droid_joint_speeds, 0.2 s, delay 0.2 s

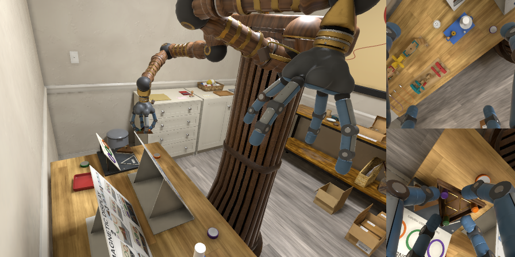R joints 87 84 -120 130 65 -72 -33, 428 -421 174, 0 0 -100, 15 99 0, 56, tips 0 -37 177, 38 -1 179, 0 38 178, -36 -1 178. L joints -25 108 73 124 -102 -96 -12, 490 505 582, 21 -1 -98, 0 -100 1, 195, tips 0 110 179, 110 0 179, 0 -110 179, -110 0 179. Torso joints 514. Base. Camera 898 710 772, -54 -72 -43, -82 56 10

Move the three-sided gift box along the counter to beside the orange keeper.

[0.25, -0.27, -0.40, -0.26, -0.41, 0.23, 0.08, 0.79, 0.000, 0.000, 0.000, 0.000, 0.000, 0.000, 0.000, 0.000, 0.000, 0.000, 0.000, 0.000, 0.00, 0.00, 0.00, 0.00, 0.00, 0.00, 0.00, 0.00, 0.000, 0.000, 0.000, 0.000, 0.000, 0.000, 0.000, 0.000, 0.000, 0.000, 0.000, 0.000, 0.000, 0.000, 0.000, 0.00]
